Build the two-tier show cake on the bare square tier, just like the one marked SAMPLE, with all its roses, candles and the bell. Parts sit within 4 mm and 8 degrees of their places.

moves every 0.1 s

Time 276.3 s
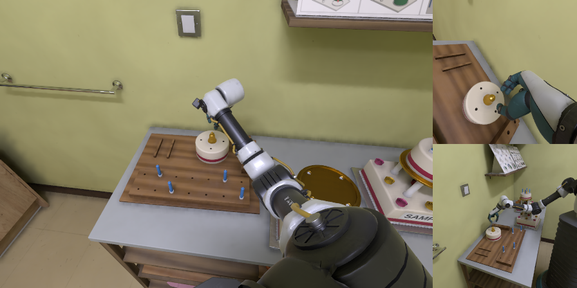C544 R499629412500600502465498594028t515527624i524570625m506569625r490540566l479539559e538609321 E459544

R512489452501507500500t500505499i500498500m500497499r500500499l500500499
R513504448501507500500t501511498i499495499m500494499r500500497l500500498
R513513449502507501500t500499501i500499500m500500501r500500499l500500499
R512520450501508501500t500499500i500498500m500500501r500500501l500500501
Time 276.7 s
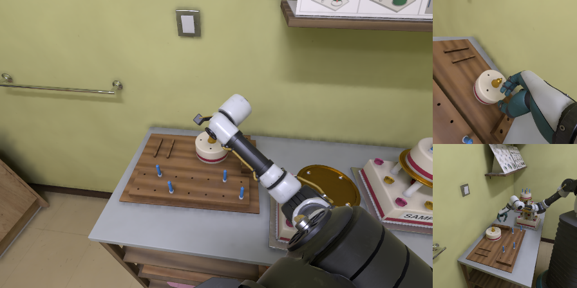C544 R504632393499600505475495597021t516531624i523567625m506567625r490540564l479539558e555615310 E459544

R511524453501508501500t499493502i501501501
R510527455501507501500
R509527460501506500500
R507525469500504500500
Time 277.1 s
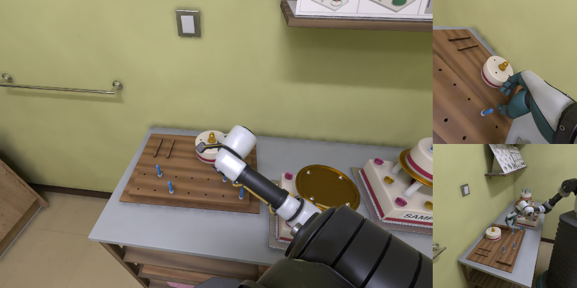C544 R508642376499600507485493599026t515526625i524568626m506567625r490540566l479539559e566619295 E459544

R505520478500503500500
R502511489
R500503496
hold
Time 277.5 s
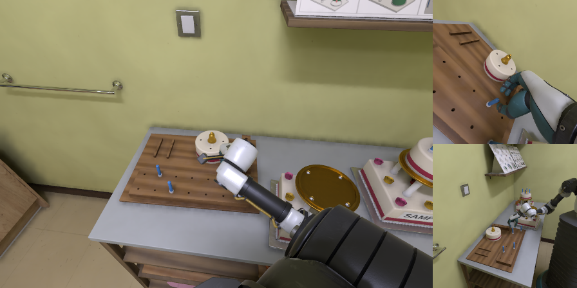C544 R510647372499600507486493599026t515526625i524568626m506567625r490540566l479539559e568621288 E459544

hold
hold
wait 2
R497500500
R497500501
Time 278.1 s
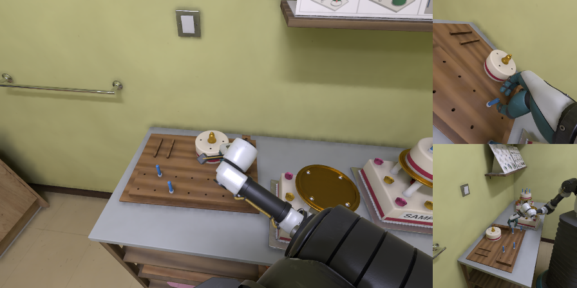C544 R509647372499600507486493599026t515526625i524568626m506567625r490540566l479539559e568621288 E459544

hold
hold
R498502500
R497507500
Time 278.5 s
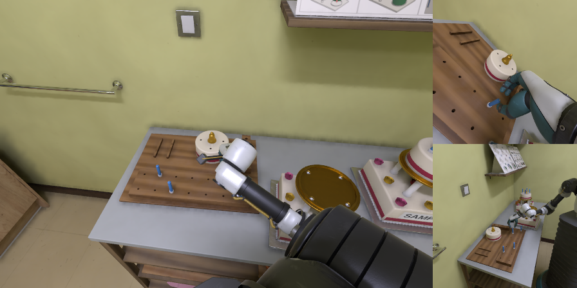C544 R509648372499600507486493599026t515526625i524568626m506567625r490540566l479539559e567622288 E459544

R497515500
R498520499
R499521499
R499518499
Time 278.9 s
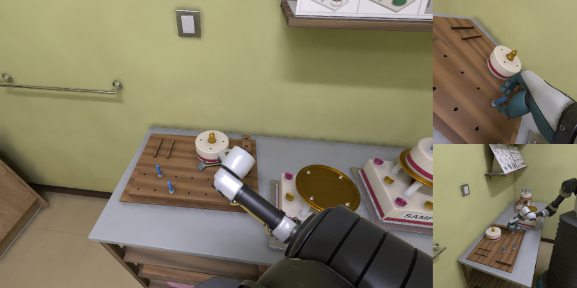C544 R509656372499600507486493599026t515526625i524568626m506567625r490540566l479539559e564625284 E459544

R499514499
R499511499
hold
hold
